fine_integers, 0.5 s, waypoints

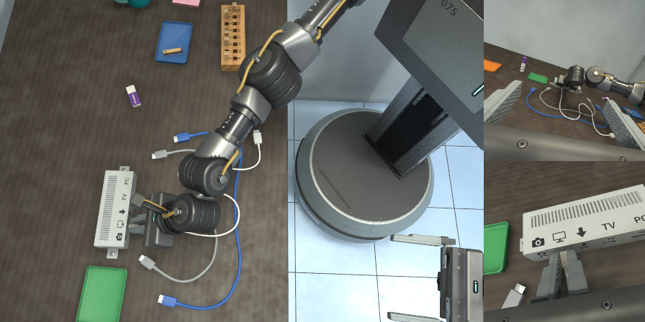R 816 -127 29, 58 -42 -70, -59 -81 -1, 10. L 484 248 266, 75 -66 -7, -65 -75 13, 110. Camera 718 138 924, -20 -27 -94, -83 56 1
81632,-12735,2899,25642,-8329,10866,972,48394,24755,26551,18782,-5729,16619,11000

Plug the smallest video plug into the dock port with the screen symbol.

81623,-12647,2945,25672,-8276,10697,3972,48333,24778,26549,18784,-5730,16622,11000
